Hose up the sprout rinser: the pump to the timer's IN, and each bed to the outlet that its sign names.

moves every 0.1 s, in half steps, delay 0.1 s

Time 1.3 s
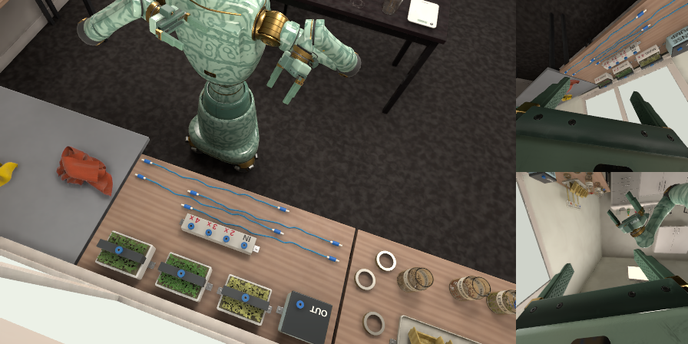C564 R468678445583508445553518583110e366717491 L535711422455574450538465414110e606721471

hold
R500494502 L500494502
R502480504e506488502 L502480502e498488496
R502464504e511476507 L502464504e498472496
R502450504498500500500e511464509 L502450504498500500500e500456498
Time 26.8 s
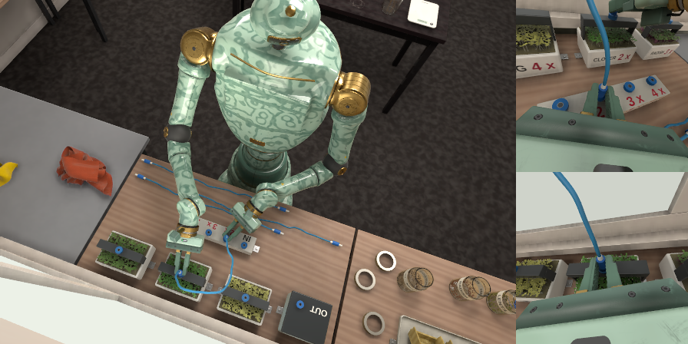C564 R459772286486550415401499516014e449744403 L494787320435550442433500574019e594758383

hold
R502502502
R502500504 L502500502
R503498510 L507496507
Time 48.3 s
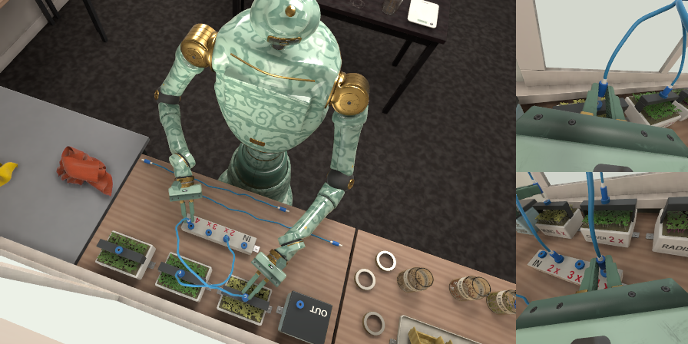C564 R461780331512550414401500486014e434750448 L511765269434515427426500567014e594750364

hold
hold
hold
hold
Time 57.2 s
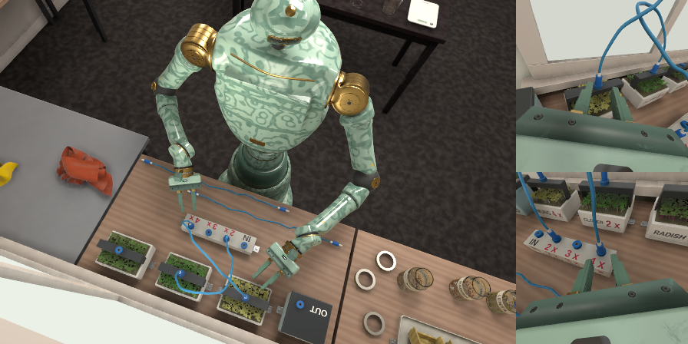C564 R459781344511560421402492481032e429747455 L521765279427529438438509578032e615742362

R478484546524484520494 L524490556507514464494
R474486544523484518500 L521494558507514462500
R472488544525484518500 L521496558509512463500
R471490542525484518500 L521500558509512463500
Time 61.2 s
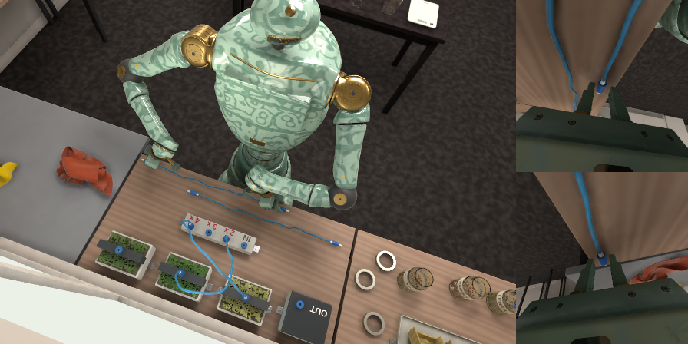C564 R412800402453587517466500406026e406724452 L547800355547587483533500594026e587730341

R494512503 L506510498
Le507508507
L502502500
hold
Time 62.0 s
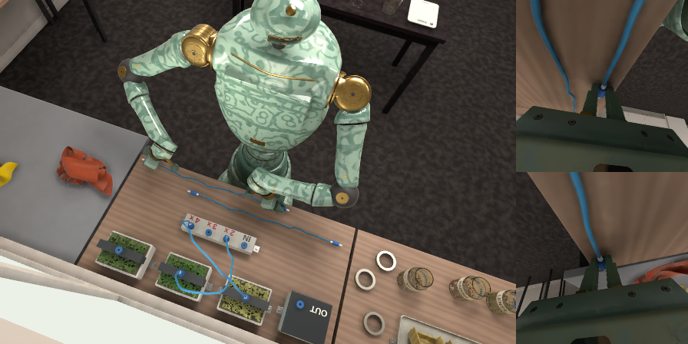C564 R410803403453586517467500406014e406724452 L548802354547587483534500594014e589733343

hold
hold
R500488498 L498488502
R502474496498502498500 L496474502500498504500
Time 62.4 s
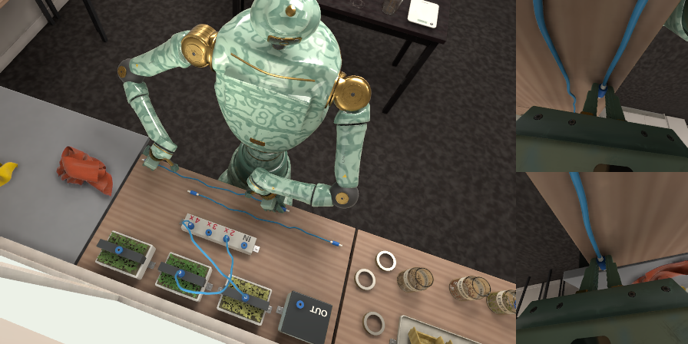C564 R410803403453587517467500406014e406724452 L548802354547587483534500594014e589733343

R504450494493506493500 L492454501497494510500
R509432491487510489500 L488440501497490516500
R507422485479514486500 L484428501496488524500
R508420477475516482500 L480426500494486530500e530464480
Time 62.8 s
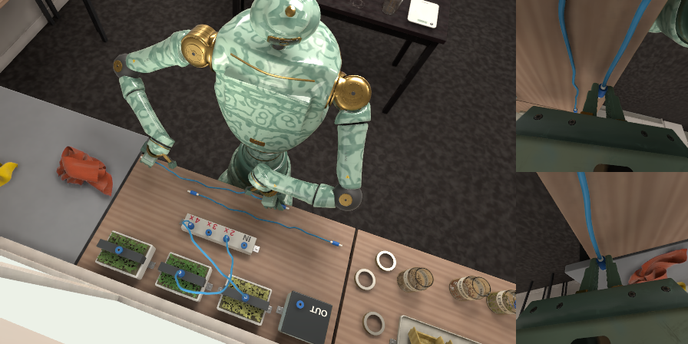C564 R411793401457589514463496407014e403718454 L546794354542589483530504595014e590727338

R507420468474518480500 L476426498493484532500e529468484
R505422462474520480500 L470428496493482532500e523470486
R504428456474518480500 L464430493493482534500
R500432450474518480500 L461434491493484534500
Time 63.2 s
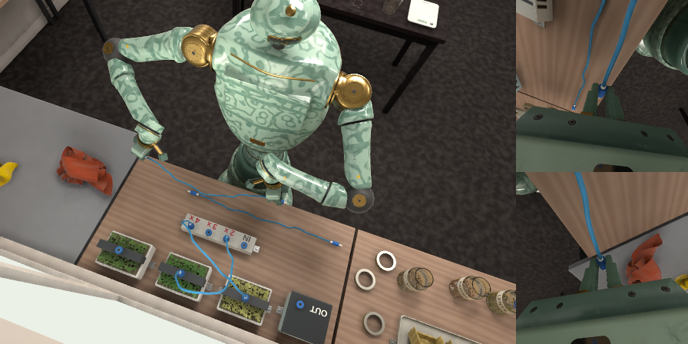C564 R412777395470595501450485415014e398705457 L541778354523596483517513598014e596720335

R501436444474518478500 L457436488493484534500
R499440438474518478500 L453440486493484532500
R498446432472518480500 L447444484493482534500
R498452430472520480500 L443450481493484534500e496502500
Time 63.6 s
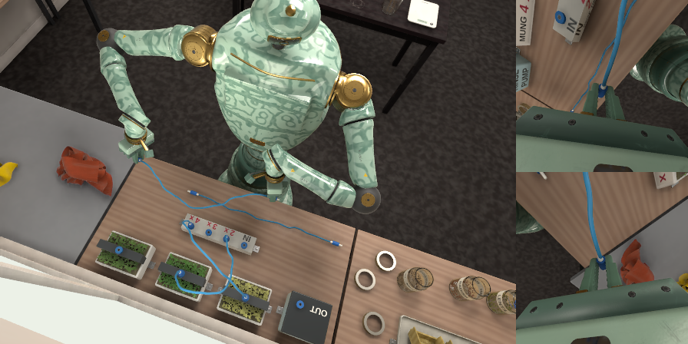C564 R412763383484598486437479426014e397698458 L533765351502598480501520598014e598715332

R498456426472520480500 L440456479493484534500e492512503
R496462423472518480500 L438464477493484534500
R492468421471518482500 L432470474493484534500
R493472419471518482500 L430478474493484534500
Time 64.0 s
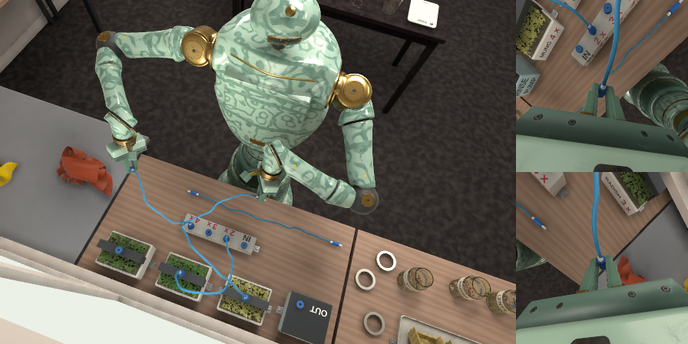C564 R411754367495594467423475441014e397699456 L520755347482595475483522596014e596716332

R493478417472520480500 L428488472491484533500
R493482415472520480500 L428496470491484533500
R493488415472520480500 L430504470491484535500
R493494413471518482500 L432514472493484536500
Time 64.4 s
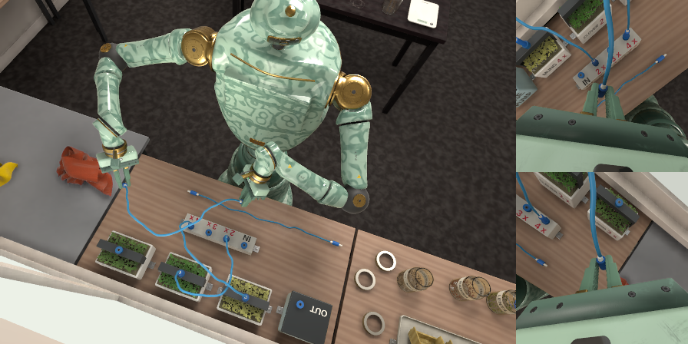C564 R409749350502586450413477457014e398706449 L505752341464587467467521592014e591722335

R493500415471518482500 L434524473493484534500
R493504415471520482500 L436534471491484533500
R491512415472520480500 L442544473491484535500
R493520417472520480500e540562455 L448552476491484535500
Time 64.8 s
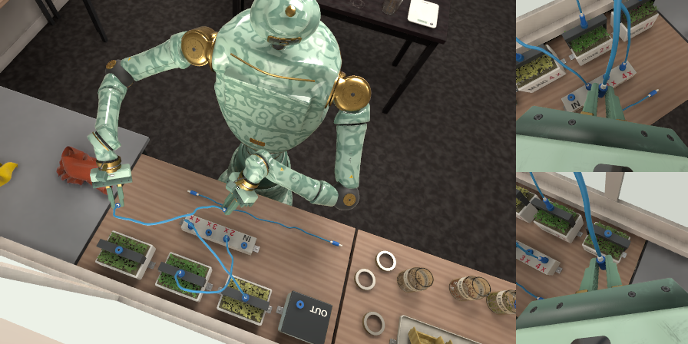C564 R408749332506574433405483474014e402716441 L491757334449575458451515586014e588731341

R494528421471520482500 L456558478493484534500
R494538425473520482500 L461562481493484532500
R495548435477516484500 L469566483494486530500
R496552446481514486500 L477566488494490524500e493530532
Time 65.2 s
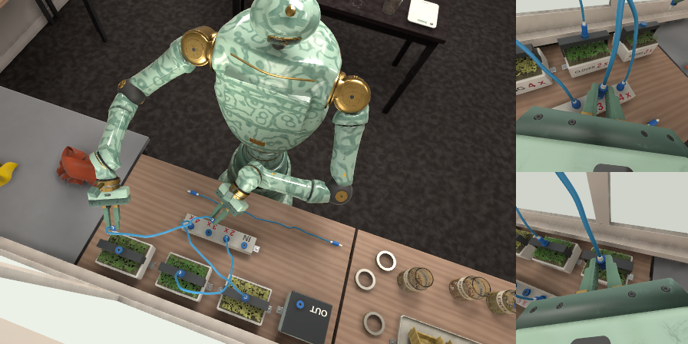C564 R406754315505559419401494490014e410728431 L481768329439559447438506578014e586739349

R499544462487510493500 L487552493495494516500
R502532478494504498500 L492534497
R501516492 L498518500500500502500
R500506500500500500500
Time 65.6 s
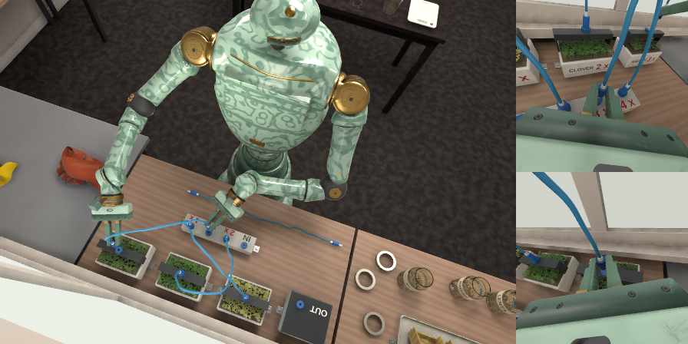C564 R405763306503550413400500497014e417734425 L477779327436550442433500574014e585744354

hold
hold
hold
hold
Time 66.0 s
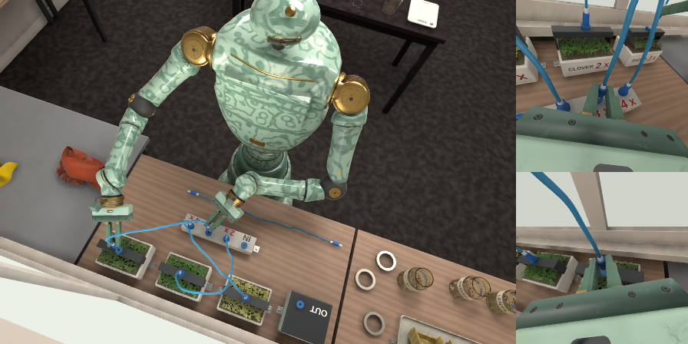C564 R405764306503550413400500497014e417735424 L477780327436550442433500574014e585744354

hold
R502502498 L500502500
R502504498 L498504498
R502508496 L498508496
R500512494500500498500 L498512496500500502500
R500516494 L498516498
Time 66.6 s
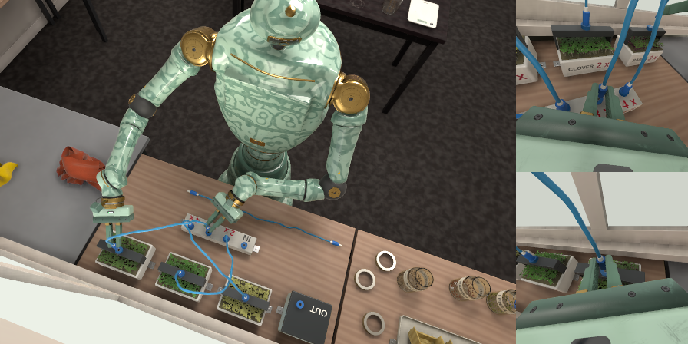C564 R406765305503550413400500497014e418735423 L477781326436550442433500574014e584744354

R502518498 L498520498
R502522500 L500522498
R502524500502500500500 L500524500502500498500
R502528500504496500500 L500528500502496496500
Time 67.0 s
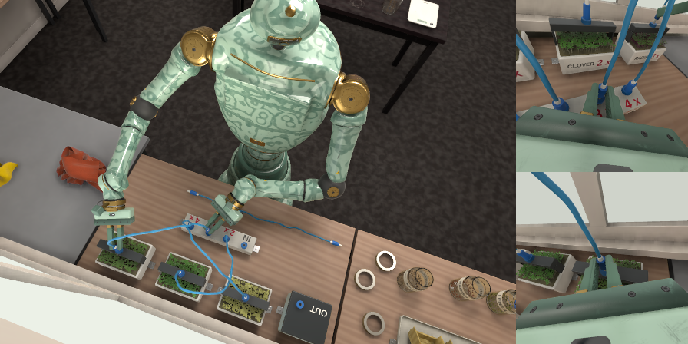C564 R406768304503550413400501497014e419736423 L476784326435549442433500574014e584745355

R502536498506492500500 L500532500504492494500
R502536498508484499500 L500530498504484496500e478512518
R502538498510478501500 L500532498506478497500
R502540498510472501500 L500534498508476497500
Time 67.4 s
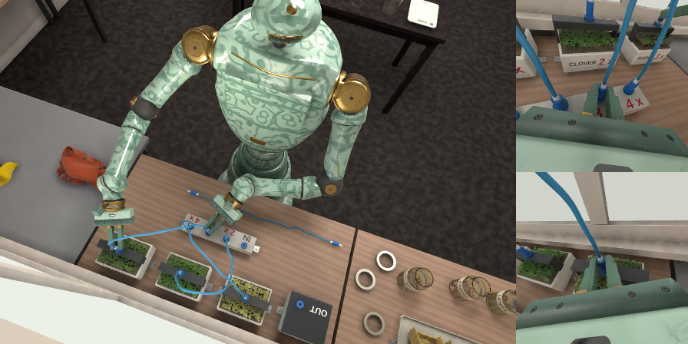C564 R406770305507549413400500492014e419735421 L476786326439549437428500570014e581746358

R502542498510472501500 L498536498508474495500
R502544498510472501500 L498538498508474495500
R502546498510474503500 L498538498510476495500
R502546498510480503500 L498538498510484495500
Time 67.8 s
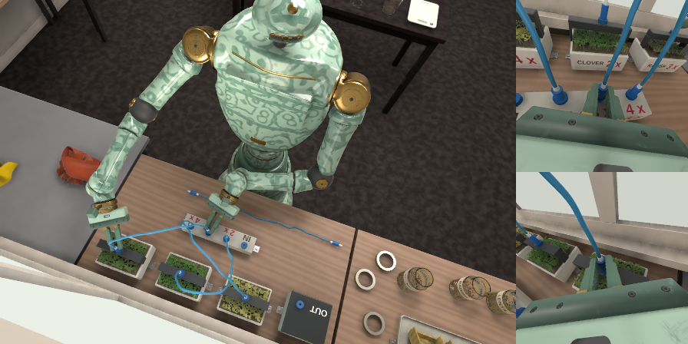C564 R406770305523550416404500473014e419732415 L477787326452548427416500555014e574750366

R502544496510486503500 L498536498510490495500
L498534498510494497500
R502542498 L498534498
hold
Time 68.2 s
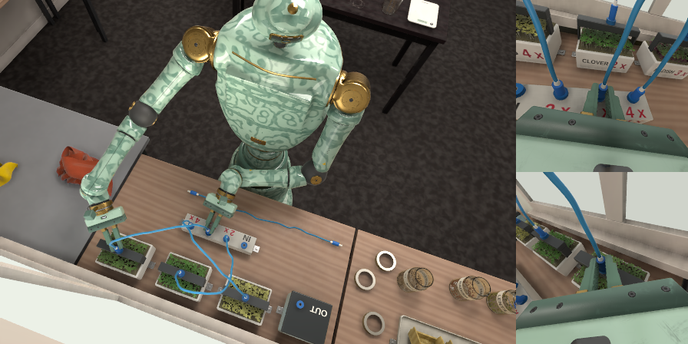C564 R406771305531550419407500464014e420730411 L477787326460549423411500546014e570752370

R502540498
R502538498 L498530498
R502530498508498501500 L498524498508502497500
R502520500506498498500 L498514500506502498500
R502508500502498498500 L498506500504502498500
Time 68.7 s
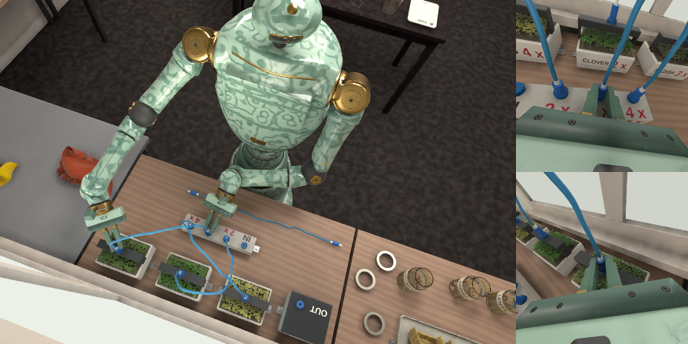C564 R406771305531550419407499464014e420731412 L477787326460549423411500546014e570752370

R500500500 L498498500502502500500
R502498500500500500500
R502496500500500500500 L500496500
hold
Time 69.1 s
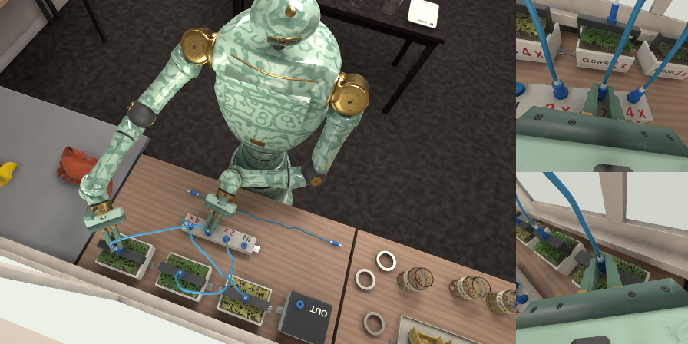C564 R406771305532550419407500463014e419731413 L477787326459549423412500547014e571752370

hold
R500496500500500500518 L498496500498500500518
Le497494494
L500498500
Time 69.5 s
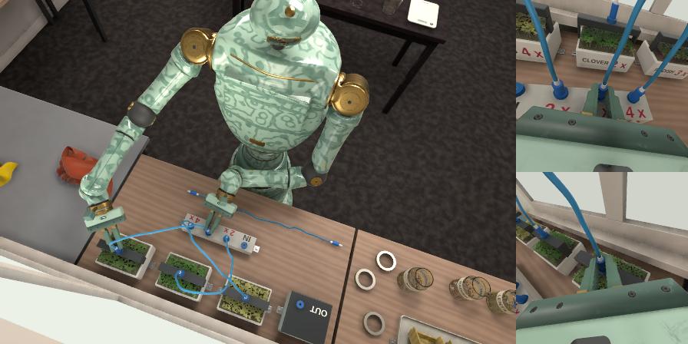C564 R406771304532550420407500463014e419731413 L477787326459549423412500547019e571752370

R502504502
R502502504 L502502502
R497498510 L505498508
R493494517 L509494517
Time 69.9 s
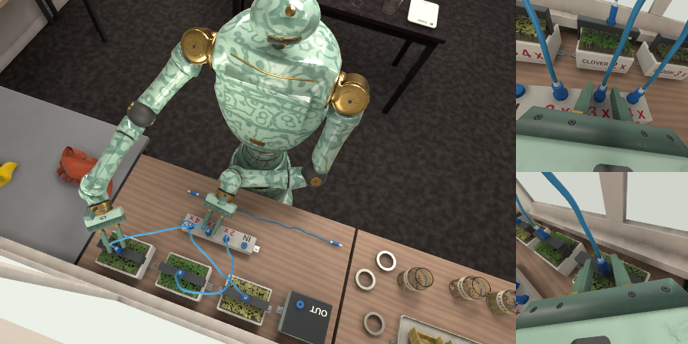C564 R406771304532550420407500463032e419731413 L476787326459549423412500547032e571752369

R489488531502498502500 L518488530502502496500
R488480543505496506500 L525480538505506490500
R494476552513492513500 L539474541507512483500
R502476554517490517500 L551472536510516477500e549504494
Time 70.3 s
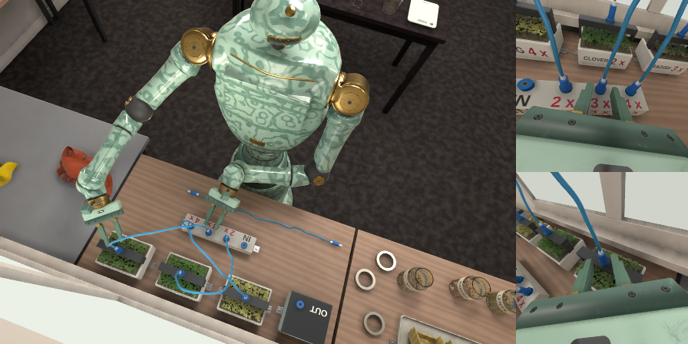C564 R404768310532552421407499462032e416730419 L480784331459552425413502549032e575753372

R516480555520488520500 L564474527510520473500e555498486
R528482554522488522500 L571476516511520469500e555494484
R536486553522486524500 L578480508513520467500e555492484
R542492550522486522494 L580486505513520469494e556488482
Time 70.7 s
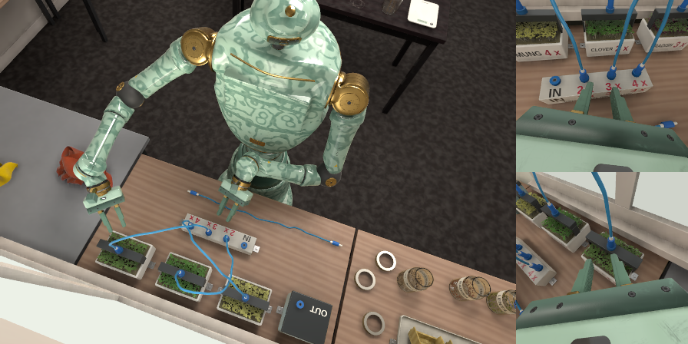C564 R406764322529567431411492455032e408725429 L492778337460564434422514561032e586753370

R544496548522486522500 L580488499513520469500e556486480
R547498544522488522500 L581490495513520469500e552482480
R551500544522488522500 L583492493513520467500e550480480
R551502542522486522500 L583492491513520467500e548476478
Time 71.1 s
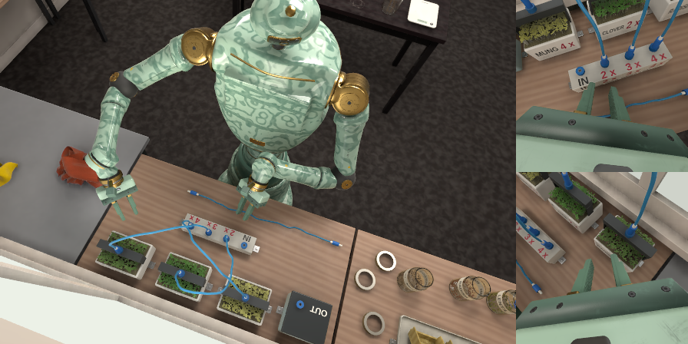C564 R415762331523580445418486445026e404719434 L509776337467577446436523573026e598750366

R551504542522486524500 L583494489513520467500
R551506538522486524500 L581496489513520469500
R553508538522488522500 L581498489513520469500
R553510536522488522500 L581498487513520467500
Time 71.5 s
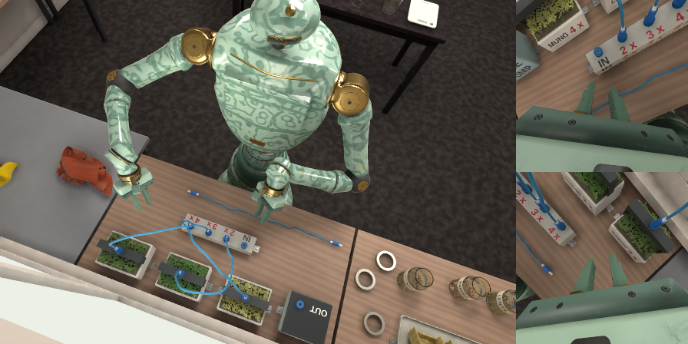C564 R427763341512592463427482434026e403717431 L528774335479589459457529585026e611743361

R553510536522486522500 L582500485513520467500
R555512537522486522500 L582502485513520467500
R553514534522488522500 L582502485513520469500
R553516534522488524500 L584502485513520469500
